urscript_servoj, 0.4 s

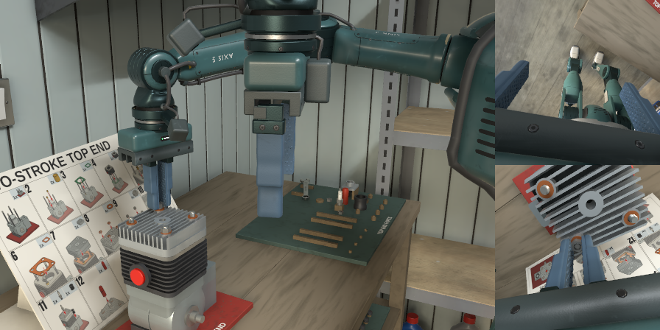R joints 98 17 -105 63 -78 83 -101, 579 -105 220, 1 0 -100, 57 82 1, 12. L joints 137 47 -115 119 122 -85 64, 357 178 359, 0 0 -100, 0 -100 0, 110. Torso joints 487. Base. Camera 307 642 516, 16 -94 -29, -99 -17 0
servoj([1.7136, 0.2902, -1.8245, 1.0939, -1.3559, 1.4403, -1.7570]) # right
rq_move(227) # right
servoj([2.3830, 0.8129, -2.0056, 2.0814, 2.1280, -1.4906, 1.1255]) # left
rq_move(0) # left
set_torso([0.487])
set_base([0.000, 0.000, 0.0000])

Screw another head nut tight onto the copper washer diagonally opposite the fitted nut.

servoj([1.7533, 0.2690, -1.8974, 1.0806, -1.2912, 1.4158, -0.8250]) # right
rq_move(255) # right
servoj([2.3857, 0.8136, -2.0035, 2.0773, 2.1321, -1.4957, 1.1223]) # left
set_torso([0.485])
set_base([0.000, 0.000, 0.0001])
